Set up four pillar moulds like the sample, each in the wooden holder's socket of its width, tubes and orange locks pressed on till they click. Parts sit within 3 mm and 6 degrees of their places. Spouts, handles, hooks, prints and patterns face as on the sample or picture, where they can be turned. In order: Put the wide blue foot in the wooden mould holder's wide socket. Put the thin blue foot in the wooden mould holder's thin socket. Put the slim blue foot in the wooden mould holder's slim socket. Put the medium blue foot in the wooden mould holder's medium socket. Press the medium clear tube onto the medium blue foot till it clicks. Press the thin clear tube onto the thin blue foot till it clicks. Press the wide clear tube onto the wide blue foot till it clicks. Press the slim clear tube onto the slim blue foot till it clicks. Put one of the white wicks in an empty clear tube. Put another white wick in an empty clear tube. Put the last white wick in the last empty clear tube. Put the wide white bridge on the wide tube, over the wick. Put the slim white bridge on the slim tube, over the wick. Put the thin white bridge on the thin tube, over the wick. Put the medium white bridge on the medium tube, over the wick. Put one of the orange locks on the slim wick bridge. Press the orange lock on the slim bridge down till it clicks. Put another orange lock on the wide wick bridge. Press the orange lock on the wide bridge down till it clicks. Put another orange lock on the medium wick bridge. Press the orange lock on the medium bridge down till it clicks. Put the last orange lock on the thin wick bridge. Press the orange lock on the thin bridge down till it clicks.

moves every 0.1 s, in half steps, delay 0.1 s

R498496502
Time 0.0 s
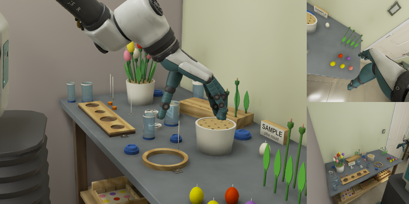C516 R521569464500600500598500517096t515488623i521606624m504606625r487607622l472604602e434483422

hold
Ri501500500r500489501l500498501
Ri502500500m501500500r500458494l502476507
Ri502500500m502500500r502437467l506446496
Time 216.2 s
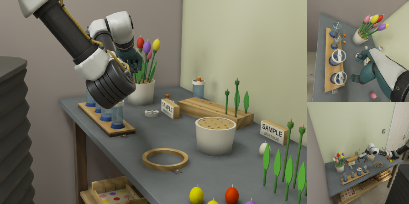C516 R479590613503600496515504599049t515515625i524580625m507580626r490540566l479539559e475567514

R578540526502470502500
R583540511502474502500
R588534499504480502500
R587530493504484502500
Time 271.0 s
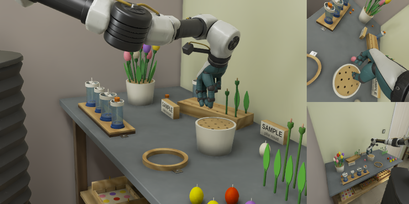C516 R543596573506599485474516595031t515524624i523569625m506569625r490540566l479539559e485531511

hold
hold
B500500501
B502497507
B505493517
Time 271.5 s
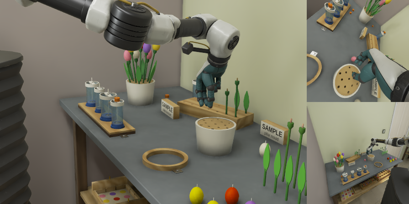C516 R542595573506599485474516595031t515524624i523569625m506569625r490540566l479539559e485530511

B509489529
B513486540
B517482551
B519479559
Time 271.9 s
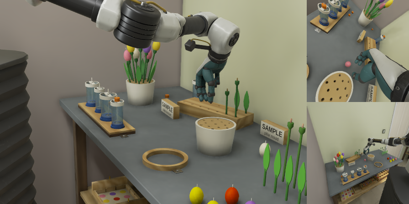C516 R544595589508599486466516593031t515524624i523569625m506569625r490540566l479539559e493530523

B521477565
B523475571
B525474575
B525473577
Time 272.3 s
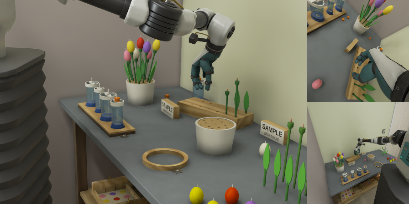C516 R544595629510599488448516584031t515524624i523569625m506569625r490540566l479539559e506530554

B525473577
B525474575
B523476570
B521477565
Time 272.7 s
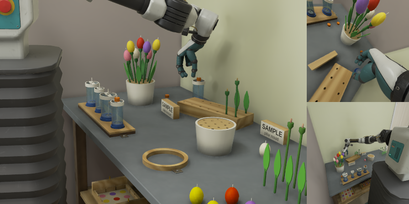C516 R533596675513599490430516570031t515524624i523569625m506569625r490540566l479539559e514530593

B519479558
B516482550
B512486540
B509490530
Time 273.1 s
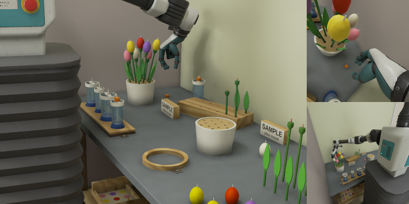C516 R517596709515599492419516556031t515524624i523569625m506569625r490540566l479539559e513530624

B506494517
hold
R499494492
hold
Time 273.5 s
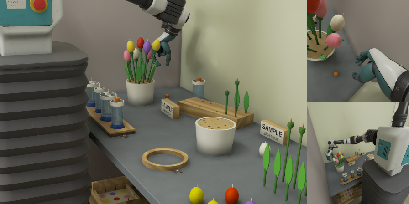C516 R510596719515599493415516551031t515524624i523569625m506569625r490540566l479539559e512529634

hold
hold
hold
hold
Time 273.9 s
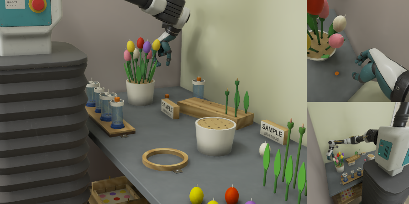C516 R511595718515599494416516551031t515524624i523569625m506569625r490540566l479539559e512530634

hold
hold
R498498494500498500500
R510506479498490500500
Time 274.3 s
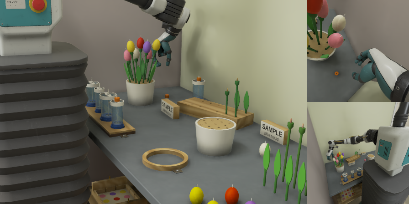C516 R511595719515599494416516551031t515524624i523569625m506569625r490540566l479539559e512530634

R521518462498482502500
R530538452502480500500
R530556452508482501500
R517558463510496505500
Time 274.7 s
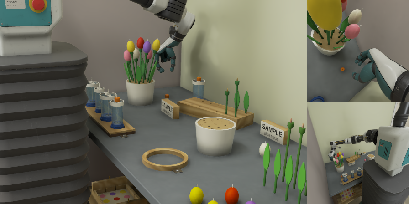C516 R516602711515599496410516540031t515524624i523569625m506569625r490540566l479539559e514528632

R502554472507514513500
R493546483503526518500
R493540491503528518500
R492538497503524514500
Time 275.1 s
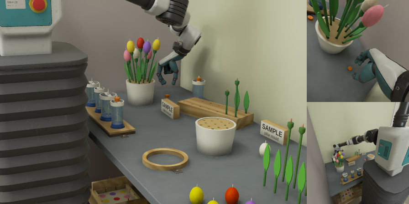C516 R516614707505600499414505550031t515524624i523569625m506569625r490540566l479539559e515530628

R496534500501516508500
R496520500
R496504500500502500500
hold
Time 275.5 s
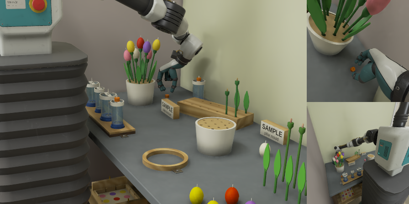C516 R516620707499600500419500559031t515524624i523569625m506569625r490540566l479539559e512537628

hold
hold
R498510498
R500526498
R496528498
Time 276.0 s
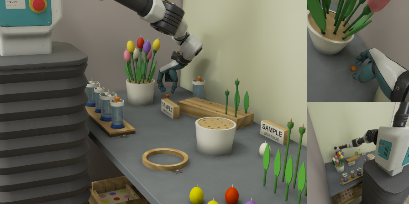C516 R516622707500600500419500559031t515524624i523569625m506569625r490540566l479539559e511538629

R496518498
R496508498
hold
hold
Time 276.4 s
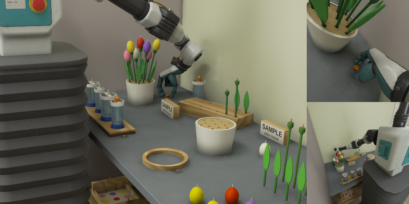C516 R516627707499600500419500559031t515524624i523569625m506569625r490540566l479539559e507543631

Rt500502500i500499500m500499500
Rt501507499i500497499m500497499r500500498l500501498
Rt500504500i500496500m500495500r500500501l500500501
Rr500500501l500500501
Rt499501501i500498501m500496501
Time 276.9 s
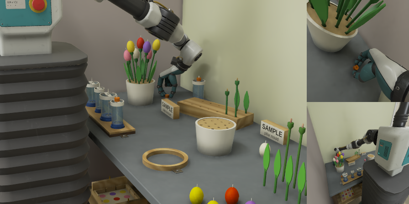C516 R516627707500600500419500559022t515528624i523566625m506565625r490540566l479539559e507543631

Rt500502500i500496500m500496500
Rt500503500i500496500m500495500
Rt500504500i500495500m500495500
Ri500496500m500495500
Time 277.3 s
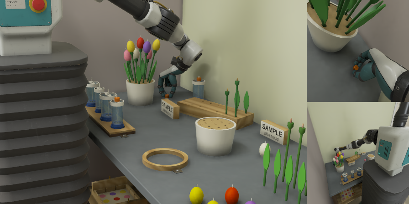C516 R516627707500600500419500559016t515530624i523562625m506560625r490540566l479539560e507543631

Rt500503500i500495500m500495500
Rt500499500i500495500m500499500
Rt500501500i500499500m500499500
Rt500507498i500499499m500497498r500500498l500500499
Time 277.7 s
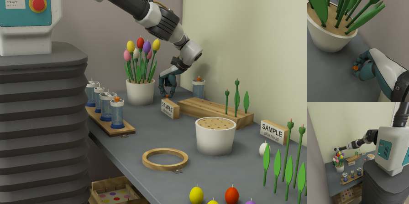C516 R516627707500600500419500559012t515530625i524558626m506557626r490540566l479539560e507543631

Rt501509498r500500497l501500497
Rt501507499i499498499
Ri499497499r500500497l501500497
Rr500500497
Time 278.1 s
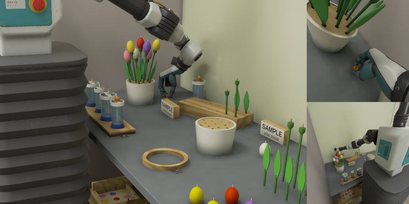C516 R516627707500600500419500559011t515532624i524559625m507557625r490540563l479539557e507543631

Rl500501498
Rr500501498
Rt501506498l500501498
Rm499496499r500501498
hold
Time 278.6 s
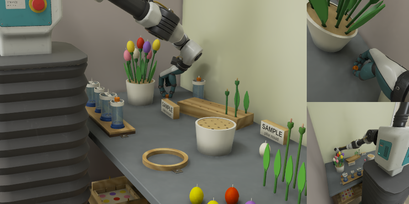C516 R516627707500600500419500559011t515532625i524558625m507557625r490541560l479540555e507543631

R496494498r499501499
R498480498t501507498
R500464498500498496500t500507498r500501499
R504448496499490490500i499496499l500500499
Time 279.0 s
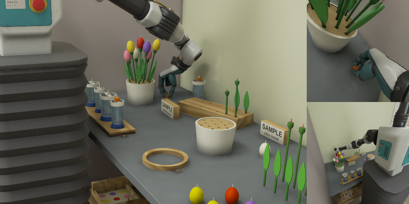C516 R516626707500600500419500559010t515532624i524559625m506556626r490541559l479540554e508542630

R508438497497480484500
R510432503496474480500
R509432509496474476500
R506428523494484477500l500501500
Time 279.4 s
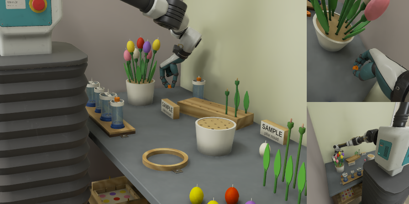C516 R518616707508600499414508550010t515532624i523558625m506556626r490542558l478540553e514533629

R501428532493496481500
R491440535497508488500
R486458529498514494500
R489478515500510498500
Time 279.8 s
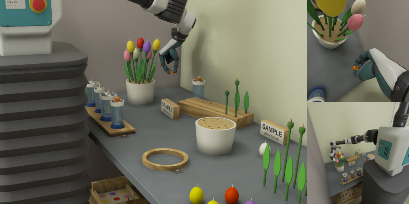C516 R520600714524597496413523543010t515532624i523558625m506556626r490542558l478541553e513529632

hold
hold
hold
hold
hold
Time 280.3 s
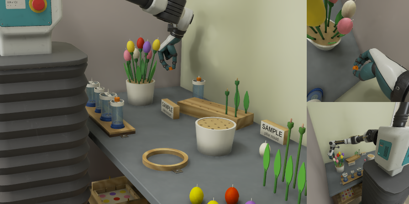C516 R519598716525597495415524547010t515532624i523558625m506556626r490542558l478541553e513529633

B500502497
B499506489
R496494496 B499512478
B498519466
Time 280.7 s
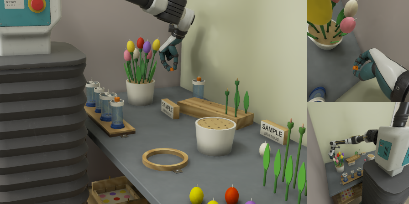C516 R521599713524597494416524549010t515532624i523558625m506556626r490542558l478541553e513529631

B498525456
B498531446
B498535438
B498538432
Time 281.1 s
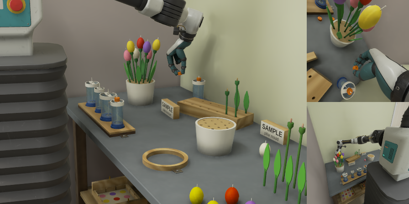C516 R529598689523597491424524560010t515532624i523558625m506556626r490542558l478541553e510529612

B498540428
B498543423
B498543423
B498542425
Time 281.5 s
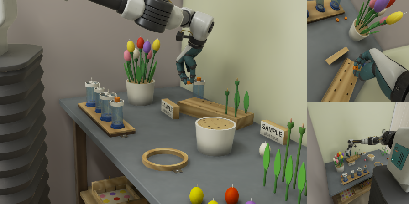C516 R535598651521597486439524576010t515532624i523558625m506556626r490542558l478541553e499529580

B498540428
B498537433
B498534439
B498530446
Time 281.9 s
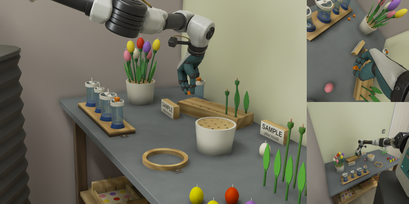C516 R532598614517597482457524587010t515532624i523558625m506556626r490542558l478541553e482529552

B498524456
B498519466
B499513478
B499506489
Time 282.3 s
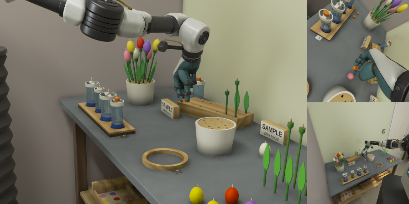C516 R527598593515597480469524592010t515532624i523558625m506556626r490542558l478541553e468529537

hold
hold
hold
hold
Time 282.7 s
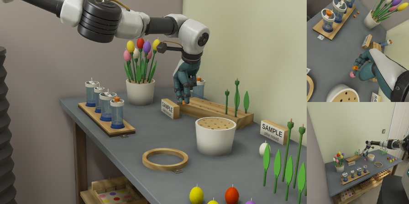C516 R527599591514597480469524592010t515532624i523558625m506556626r490542558l478541553e466530535

hold
hold
hold
hold
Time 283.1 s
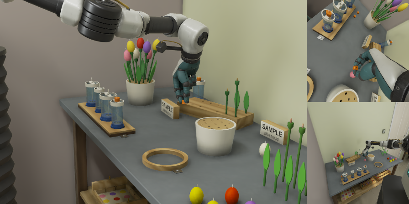C516 R527598591515597480469524592010t515532624i523558625m506556626r490542558l478541553e466529534

R489496509500502500500
R478494520500504500500
R461492537500508502500
R444492552500514502500
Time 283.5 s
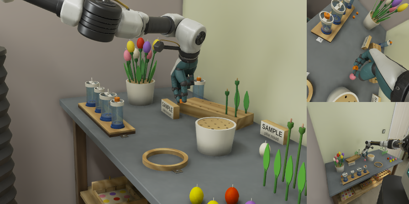C516 R525598593514597479471524593010t515532624i523558625m506556626r490542558l478541553e466529534

R429494558498518502500
R421494558498522502500
R421494554500528500500
R424492552502534498500
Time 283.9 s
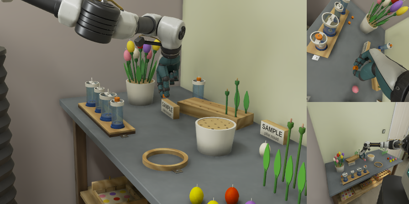C516 R509597606509597476484525596010t515532624i523558625m506556626r490542558l478541553e465530532

R430488548504538496500
R438488543504538496500
R441486539504538496500
R443486537506536495500
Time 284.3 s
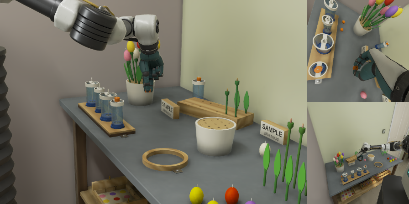C516 R495595616506597477511523597010t515532624i523558625m506556626r490542558l478541553e463534529

R439486531510536495500
R436486525512538497500
R428486516514538497500
R423488510516534499500t499507498r500500499l501500499
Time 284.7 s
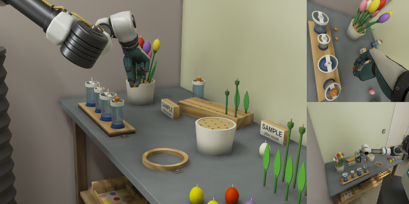C516 R482593622503599483537514592010t515532624i523558625m506556626r490542558l478541553e457545529

R418492499520530502500
R420496491522526502500
R441504489516518501500
R462514493510510501500
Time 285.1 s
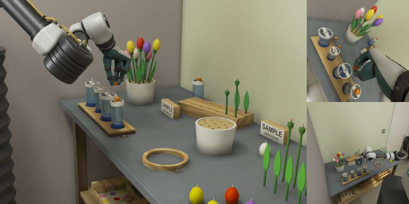C516 R466592622500600498556502583010t514532624i523558625m506557626r490542557l479541552e448554524

R482512499
R494504502
hold
Rt501506499m500496498
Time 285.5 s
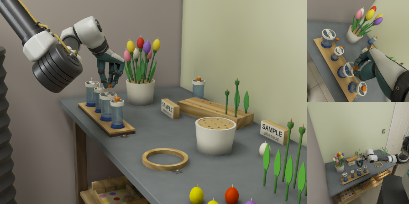C516 R463594621500600500558500581010t514532624i523558625m506557626r490542557l479541552e441559522

hold
hold
hold
hold
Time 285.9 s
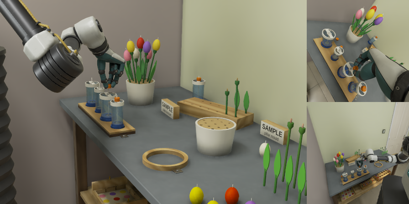C516 R463594621500600500558500581010t514532625i523558625m506556625r490542557l479541552e442559522

R500500506
Rt501508498
hold
hold
R496502506
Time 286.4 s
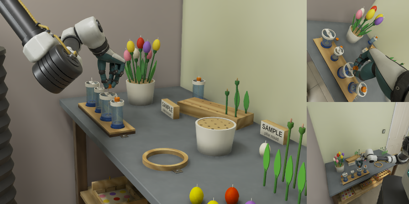C516 R463594622500600500558500582010t514532624i523558625m506556625r490542557l479541552e441559522

R491506509
R493510509
R496512506
R498514502
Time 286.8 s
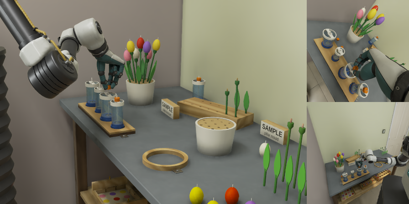C516 R462596623500600500558500581010t514532624i523558625m506556625r490542557l479541552e437564524

R498516500
R498514502
R498512502
hold
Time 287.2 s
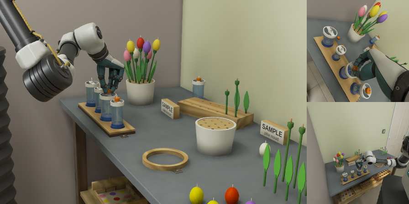C516 R462599623500600500558500581010t514532624i523558625m506556625r490542557l479541552e434566525

R498502502
R498500502t502507498i499496499
hold
Rt502505499i500497499m500498499
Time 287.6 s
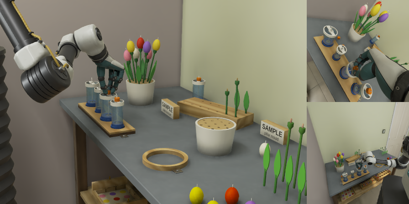C516 R462600623500600500558500581010t514532624i523558625m506556625r490542557l479541552e433567525

Rt500502500i500499500m500499500
Rt499499500i500501500m500501500
Rt499497500i500504500m500503500
Rt500495500i500506500m500505500
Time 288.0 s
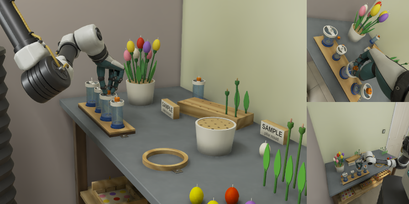C516 R462600623500600500558500581011t515531625i523558626m506557626r490542557l479541552e433567525

Rt500494500i500508500m500511500r500499504l500498502
Rt501498500m500508500l500498505
Ri500503500
Rr500500502
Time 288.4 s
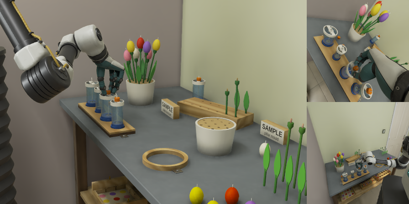C516 R462600623500600500558500581025t514526625i523566625m506566625r490541560l479540554e433567525

Rt500501500r500500502l500500502
R498496502
R498490502r500500502l500500502
R498482502r500500502
R496480502l501500502
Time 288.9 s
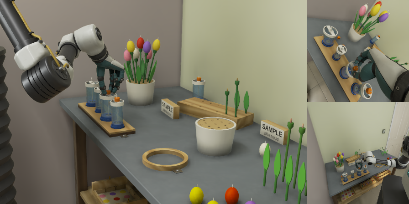C516 R462600623500600500558500581025t515527625i523567626m506567625r490541563l478539558e433567525

R494482500r500500502
Rr500499501
hold
hold
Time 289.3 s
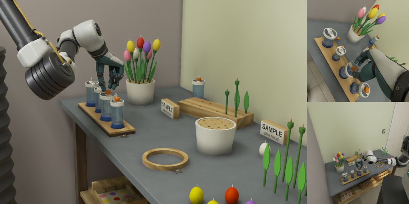C516 R462597622500600500558500581025t515527625i523567626m506567625r490541566l479539560e436565524

Rt500511500i498493500m498492501
hold
Ri498493500m499491500
Ri499492500m500493499
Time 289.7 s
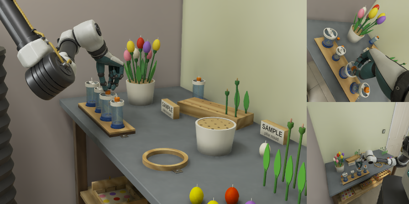C516 R462597622500600500558500581009t515536625i522561626m504560626r491540566l479539560e436565524

hold
hold
hold
hold
hold
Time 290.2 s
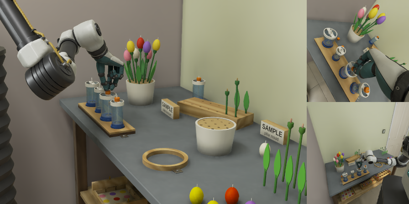C516 R462597622500600500558500581001t515538625i521554626m504554625r491540566l479539560e436565524

R496504502
R494512502
R494516502
R496516500i500501500
R498516500t501500499i501503500
